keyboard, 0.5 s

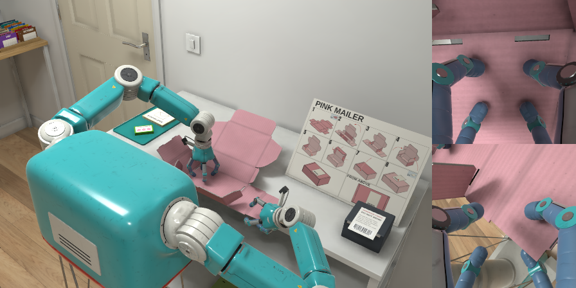R 140 950 986, -48 57 66, 34 82 -46, 55, tips 0 -34 123, 35 0 123, 0 35 123, -34 0 123. L -36 953 1205, 1 100 -1, -11 1 99, 53, tips 0 33 123, 33 0 123, 0 -34 123, -33 0 123. Base. Camera 968, 1 56 83, 100 -1 0

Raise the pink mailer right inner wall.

R> a19 r71 w22 k1 q9 l1 L> index 1 0 0
